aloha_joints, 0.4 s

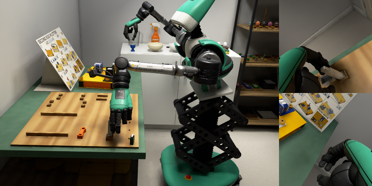R joints 131 77 -78 124 -89 89 -138, 462 -256 1052, 0 0 -100, 99 10 0, 13, tips 15 33 124, 24 61 125, 6 61 125, -10 40 66, -21 39 59. L joints 139 79 -120 79 59 -93 88, 502 644 907, 1 -1 -100, 4 -100 1, 29, tips 15 -25 124, 24 -69 125, 6 -69 125, -10 -40 66, -21 -39 60. Torso joints 140. Base. Camera 447 1470 1378, -3 -92 -38, -100 2 3
[2.420, 1.374, -2.093, 1.375, 1.026, -1.625, 1.544, 0.31, 0.015, -0.025, 0.124, 0.024, -0.069, 0.125, 0.006, -0.069, 0.125, -0.010, -0.040, 0.066, -0.021, -0.039, 0.060, 2.282, 1.344, -1.364, 2.158, -1.557, 1.559, -2.412, 0.13, 0.015, 0.033, 0.124, 0.024, 0.061, 0.125, 0.006, 0.061, 0.125, -0.010, 0.040, 0.066, -0.021, 0.039, 0.059, 0.140, 0.000, 0.000, 0.000]

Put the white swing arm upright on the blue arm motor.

[2.419, 1.374, -2.093, 1.376, 1.026, -1.626, 1.546, 0.22, 0.015, -0.029, 0.124, 0.024, -0.064, 0.125, 0.006, -0.064, 0.125, -0.010, -0.041, 0.066, -0.021, -0.039, 0.060, 2.282, 1.345, -1.364, 2.159, -1.557, 1.559, -2.413, 0.13, 0.015, 0.033, 0.124, 0.024, 0.061, 0.125, 0.006, 0.061, 0.126, -0.010, 0.040, 0.066, -0.021, 0.039, 0.059, 0.140, 0.000, 0.000, 0.000]
